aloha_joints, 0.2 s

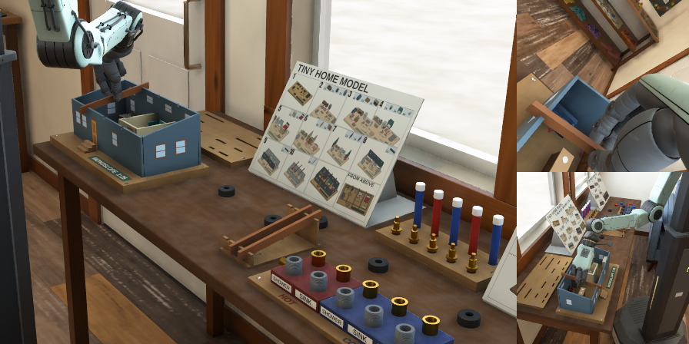R joints -103 16 78 25 -61 -58, -136 570 130, 6 20 -98, -88 48 4, 3, tips 20 45 148, 30 67 150, 8 67 150, -13 51 67. Torso joints 824. Base. Camera 1100 -1196 721, -39 85 -36, 91 42 2
[-1.801, 0.287, 1.370, 0.428, -1.070, -1.004, 0.03, 0.020, 0.045, 0.148, 0.030, 0.067, 0.150, 0.008, 0.067, 0.150, -0.013, 0.051, 0.067, 0.824, 0.000, 0.000, 0.000]

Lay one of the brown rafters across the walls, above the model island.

[-1.801, 0.287, 1.368, 0.428, -1.070, -1.004, 0.03, 0.020, 0.044, 0.148, 0.030, 0.068, 0.149, 0.008, 0.068, 0.150, -0.013, 0.051, 0.068, 0.824, 0.000, 0.000, 0.000]
